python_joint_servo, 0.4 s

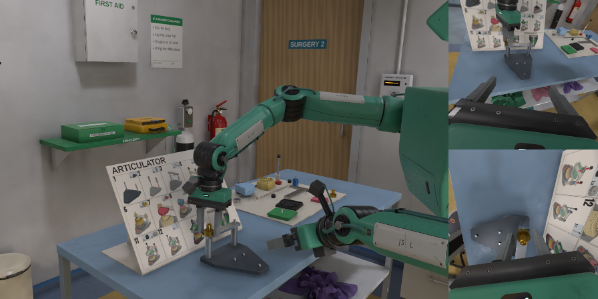R joints 96 3 -116 63 -73 70 165, 684 32 96, 1 -1 -100, 95 -30 1, 39. L joints 47 78 -70 136 59 -20 9, 466 194 156, 50 -71 -50, -82 -57 -1, 110. Torso joints 695. Base. Camera 538 1056 540, 10 -97 -21, -99 -11 3
right.servo_j([1.671, 0.044, -2.021, 1.108, -1.282, 1.228, 2.873])
right.gripper.move(0.039)
left.servo_j([0.814, 1.361, -1.223, 2.366, 1.037, -0.355, 0.149])
left.gripper.move(0.110)
torso.move(0.695)
base.move(0.000, 0.000, 0.000)

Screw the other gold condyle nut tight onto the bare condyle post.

right.servo_j([1.761, 0.144, -1.994, 1.269, -1.275, 1.257, 2.829])
right.gripper.move(0.045)
left.servo_j([0.814, 1.360, -1.222, 2.367, 1.034, -0.358, 0.153])
